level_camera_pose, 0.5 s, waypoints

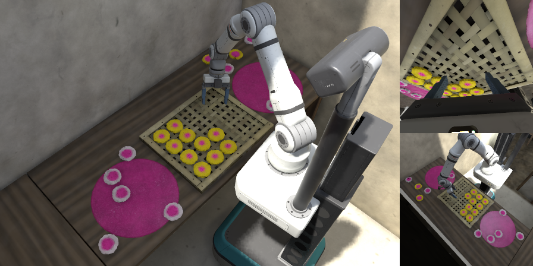R 74 1266 1119, -5 89 -46, 99 12 12, 90. Base. Camera 1360, 0 80 60, 100 -1 0
R518817530495589454599512512090 B500500500

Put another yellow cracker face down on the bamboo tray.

R517816577489599506597510524090
